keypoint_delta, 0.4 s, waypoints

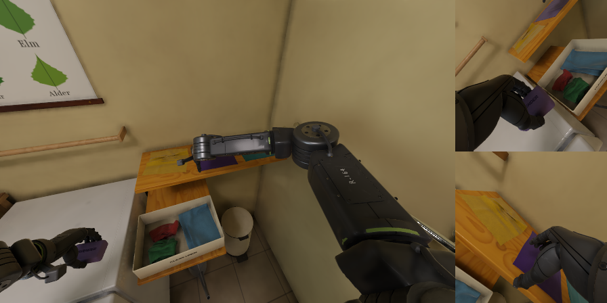R -129 413 498, -7 98 20, -36 -21 91, 70, tips 13 -2 104, 18 80 107, 3 81 105, -11 81 102, -23 81 89. L -374 462 175, 1 100 0, 11 -1 -99, 45, tips 13 -13 105, 17 -74 107, 3 -68 105, -10 -68 102, -23 -70 92. Base. Head -20 35. Camera 751, 0 58 81, 100 0 0

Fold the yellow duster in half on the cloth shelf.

R500501501501500496498499505t500500500i500503499m500500500r500500500l500500500 L539572563503502522494499489t499484498i500500500m501514496r500501500l500499500
